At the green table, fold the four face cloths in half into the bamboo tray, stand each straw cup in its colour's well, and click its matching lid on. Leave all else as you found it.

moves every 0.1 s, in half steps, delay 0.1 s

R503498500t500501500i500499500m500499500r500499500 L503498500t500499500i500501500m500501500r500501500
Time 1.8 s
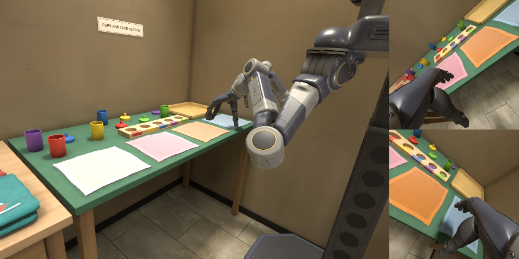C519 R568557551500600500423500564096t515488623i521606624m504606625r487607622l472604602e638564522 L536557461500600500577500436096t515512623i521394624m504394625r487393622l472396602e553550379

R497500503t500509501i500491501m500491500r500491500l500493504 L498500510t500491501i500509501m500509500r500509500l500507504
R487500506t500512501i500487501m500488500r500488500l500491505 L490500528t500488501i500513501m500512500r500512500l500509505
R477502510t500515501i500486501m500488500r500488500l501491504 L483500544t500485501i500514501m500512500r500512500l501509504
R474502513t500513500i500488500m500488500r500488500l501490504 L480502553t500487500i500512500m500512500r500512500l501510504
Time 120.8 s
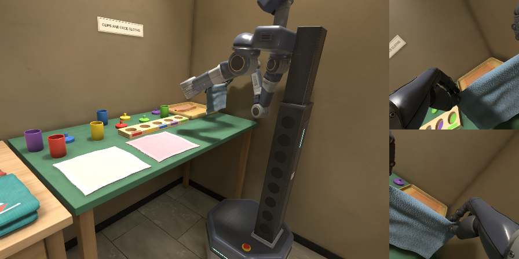C519 R558538637467592522430460559008t512537625i522552626m504569625r487553621l472555609e614573591 L526538599473592528571539441004t515465625i521446626m504445626r487453622l472450609e500534529

R477472510 L474472510504500504500
R475482511501500501500e488488532 L475480511503500503500
R474488513501500501500 L474488513
R474492516 L472492514
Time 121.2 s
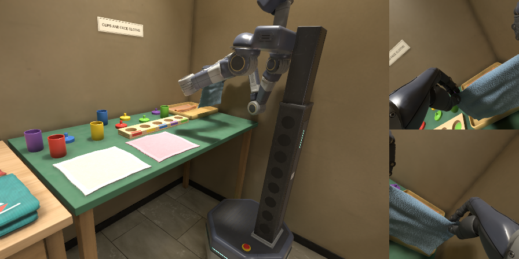C519 R553534640465591523430458559008t512537625i522551626m504569625r487553621l472555609e610570598 L520534602471591530570542441004t515465625i521446626m504445626r487453622l472450609e498532528

R472494517 L471496515
R472496517 L472496517
R474496516 L474496516e489492491
R475496514 L474498516
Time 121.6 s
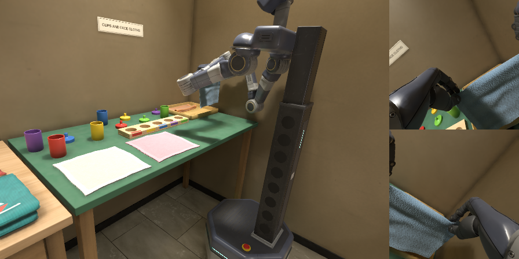C519 R546533644465591523430458558008t512537625i522551626m504569625r487553621l472555609e607568601 L514533606471591530570542442004t515465625i521446626m504445626r487453622l472450609e496531526

R476496516 L477498513
R479498513 L480498510
R490498507 L487498506
R497498500
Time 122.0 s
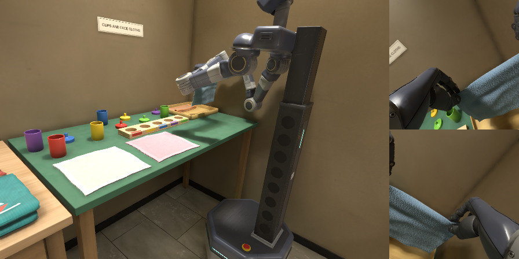C519 R542533647465591523430458558008t512537625i522552626m504569625r487553621l472555609e606567603 L509533609471591530570542442004t515465625i521446626m504445626r487453622l472450609e495531525

hold
hold
hold
hold
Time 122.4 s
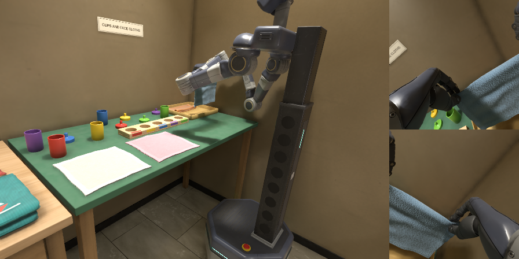C519 R542533647465591524430458558008t512537625i522552626m504569625r487553621l472555609e606567603 L509533609471591530570542442004t515465625i521446626m504445626r487453622l472450609e495531525

hold
hold
hold
hold
